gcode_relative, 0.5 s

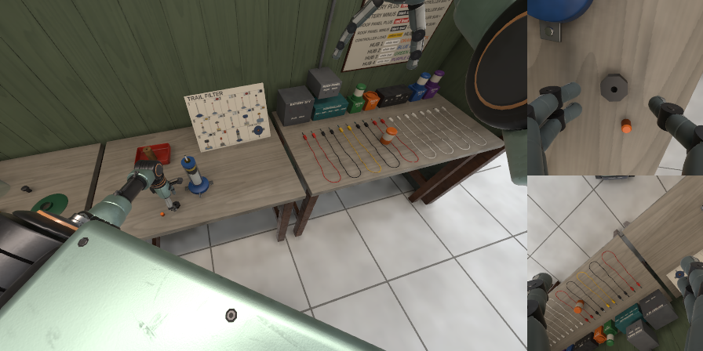R 623 -20 670, 0 0 -100, 0 100 0, 126, tips 0 -75 146, 12 74 147, -12 74 147. L 384 572 57, 1 2 -100, -71 -70 -2, 69, tips 0 43 145, 12 -42 147, -12 -42 147. Base. Camera 122 29 865, 54 21 -81, 37 -93 0

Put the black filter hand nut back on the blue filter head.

T1 G91 G1 X0.3 Y0.0 Z-0.1
T2 G91 G1 X0.3 Y0.0 Z-11.4 A-1.1 B0.5 C3.4 S69.3
